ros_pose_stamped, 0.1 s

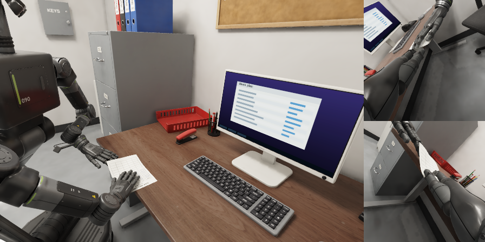R 447 -88 674, -2 43 -90, -6 90 43, 31, tips 56 104 74, 27 144 95, 4 155 100, -18 146 96, -40 123 86. L 285 37 699, 30 -5 -95, -92 24 -31, 30, tips 56 -104 75, 27 -143 96, 4 -153 102, -17 -144 97, -40 -123 85. Camera 749 -666 1285, -10 91 -39, 99 12 2
right_pose: {position: {x: 0.4473, y: -0.0883, z: 0.6735}, orientation: {x: 0.031, y: -0.975, z: -0.222, w: 0.004}}
right_gripper: {position: 0.0310}
right_thumb: {thumb_x: 0.0561, thumb_y: 0.1035, thumb_z: 0.0740}
right_index: {index_x: 0.0270, index_y: 0.1443, index_z: 0.0949}
right_middle: {middle_x: 0.0040, middle_y: 0.1548, middle_z: 0.1003}
right_ring: {ring_x: -0.0180, ring_y: 0.1456, ring_z: 0.0962}
right_little: {little_x: -0.0399, little_y: 0.1227, little_z: 0.0855}
left_pose: {position: {x: 0.2848, y: 0.0373, z: 0.6991}, orientation: {x: -0.607, y: 0.780, z: -0.114, w: 0.106}}
left_gripper: {position: 0.0295}
left_thumb: {thumb_x: 0.0556, thumb_y: -0.1038, thumb_z: 0.0745}
left_index: {index_x: 0.0269, index_y: -0.1435, index_z: 0.0964}
left_middle: {middle_x: 0.0041, middle_y: -0.1532, middle_z: 0.1016}
left_ring: {ring_x: -0.0175, ring_y: -0.1444, ring_z: 0.0974}
left_little: {little_x: -0.0399, little_y: -0.1228, little_z: 0.0851}

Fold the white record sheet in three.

right_pose: {position: {x: 0.4465, y: -0.0894, z: 0.6687}, orientation: {x: 0.030, y: -0.977, z: -0.209, w: 0.007}}
right_gripper: {position: 0.0271}
right_thumb: {thumb_x: 0.0559, thumb_y: 0.1038, thumb_z: 0.0748}
right_index: {index_x: 0.0263, index_y: 0.1423, index_z: 0.0975}
right_middle: {middle_x: 0.0040, middle_y: 0.1488, middle_z: 0.1073}
right_ring: {ring_x: -0.0170, ring_y: 0.1410, ring_z: 0.1009}
right_little: {little_x: -0.0398, little_y: 0.1225, little_z: 0.0849}
left_pose: {position: {x: 0.3056, y: 0.0441, z: 0.7097}, orientation: {x: -0.604, y: 0.780, z: -0.130, w: 0.099}}
left_gripper: {position: 0.0297}
left_thumb: {thumb_x: 0.0550, thumb_y: -0.1037, thumb_z: 0.0747}
left_index: {index_x: 0.0269, index_y: -0.1440, index_z: 0.0959}
left_middle: {middle_x: 0.0048, middle_y: -0.1534, middle_z: 0.1019}
left_ring: {ring_x: -0.0176, ring_y: -0.1444, ring_z: 0.0974}
left_little: {little_x: -0.0402, little_y: -0.1223, little_z: 0.0855}
